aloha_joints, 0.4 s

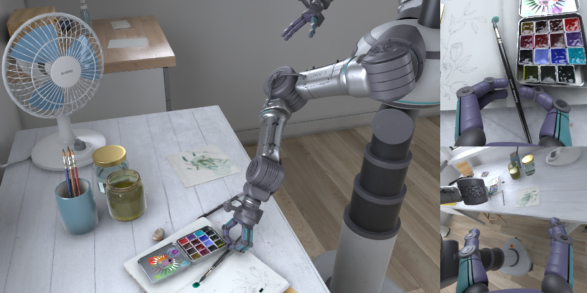R joints 146 59 37 123 -25 -34 53, 303 -101 302, 17 79 -59, 87 -40 -28, 83, tips 0 -50 96, 8 49 97, -8 49 97. L joints 69 -16 -59 110 160 -34 18, 218 439 12, 13 64 -76, 88 -43 -21, 11, tips 0 11 82, 8 -11 85, -8 -11 85. Torso joints 314. Camera -75 982 651, 43 -73 -53, -87 -50 -1
[1.198, -0.285, -1.026, 1.923, 2.789, -0.589, 0.318, 0.13, 0.000, 0.011, 0.082, 0.008, -0.011, 0.085, -0.008, -0.011, 0.085, 2.556, 1.038, 0.648, 2.155, -0.433, -0.592, 0.932, 1.00, 0.000, -0.050, 0.096, 0.008, 0.049, 0.097, -0.008, 0.049, 0.097, 0.314]

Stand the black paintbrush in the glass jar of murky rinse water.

[1.190, -0.280, -1.023, 1.911, 2.788, -0.583, 0.317, 0.03, 0.000, 0.007, 0.084, 0.008, -0.006, 0.085, -0.008, -0.006, 0.085, 2.556, 1.033, 0.650, 2.155, -0.431, -0.590, 0.934, 1.00, 0.000, -0.050, 0.096, 0.008, 0.049, 0.097, -0.008, 0.049, 0.097, 0.314]
